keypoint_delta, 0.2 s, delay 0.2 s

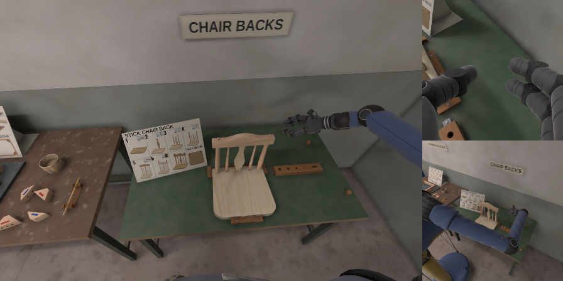R 401 730 728, -68 59 43, 53 -1 85, 38, tips 0 -31 177, 15 30 178, -15 30 178. Base. Camera 997, 0 75 66, 100 1 0

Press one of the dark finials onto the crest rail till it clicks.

R560561497518501548548500534t500500500i500500500m500500500 B500500500
